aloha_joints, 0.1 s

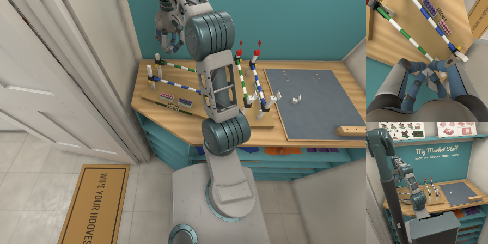R joints -7 -14 30 58 2 92 -48, 645 179 223, 1 0 -100, 39 92 1, 17, tips 0 -17 157, 20 0 156, 0 19 157, -17 0 157. Torso joints 578. Base. Camera 7 160 673, 50 -3 -87, -5 -100 0
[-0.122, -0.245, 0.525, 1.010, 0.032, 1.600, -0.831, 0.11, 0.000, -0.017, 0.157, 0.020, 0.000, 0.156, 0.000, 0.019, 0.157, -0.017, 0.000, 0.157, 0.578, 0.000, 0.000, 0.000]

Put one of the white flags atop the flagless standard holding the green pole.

[-0.224, -0.181, 0.684, 0.787, -0.037, 1.637, -0.742, 0.02, 0.000, -0.013, 0.156, 0.017, 0.000, 0.155, 0.002, 0.012, 0.155, -0.015, 0.000, 0.157, 0.578, 0.000, 0.000, 0.000]
